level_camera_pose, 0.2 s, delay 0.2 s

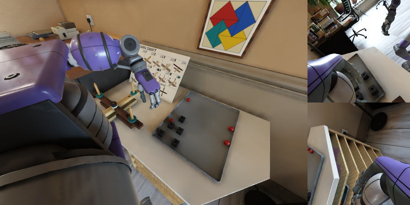R 76 501 -102, -23 15 96, 74 66 8, 4, tips 15 37 125, 21 56 125, 4 56 125, -12 57 122. L -23 326 335, 0 100 0, -73 0 69, 36, tips 15 -22 125, 24 -73 126, 7 -72 125, -10 -40 66. Base. Head 63 44. Camera 513, 0 70 72, 100 0 0
R519625224477515596574566508004t500500500i500500500m500500500r500500500 L494581334500600500427500569036t500500500i500500500m500500500r500500500 B500500500 E500500

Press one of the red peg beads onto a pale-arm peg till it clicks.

Rt501501499 L513585333500600500410500544036t500501500
